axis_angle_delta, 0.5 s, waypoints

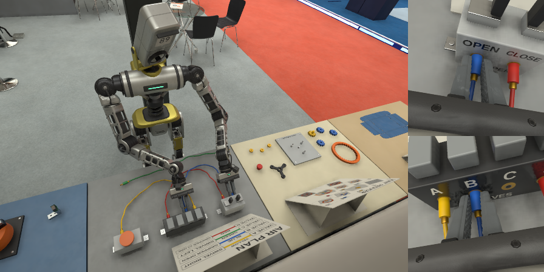R 601 -6 44, 80 -1 -60, -1 -100 0, 14. L 606 247 43, 79 0 -61, 0 -100 0, 14. Base. Camera 937 -125 1001, -59 30 -75, 37 92 8

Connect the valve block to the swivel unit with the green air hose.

right position: -0.3 0.0 0.6; rotation: 0.09 -0.07 -0.99 0.5; gripper: 2.9
left position: -0.4 0.1 0.5; rotation: 0.41 -0.13 0.90 1.1; gripper: 2.8
base: 0.0 0.0 0.0
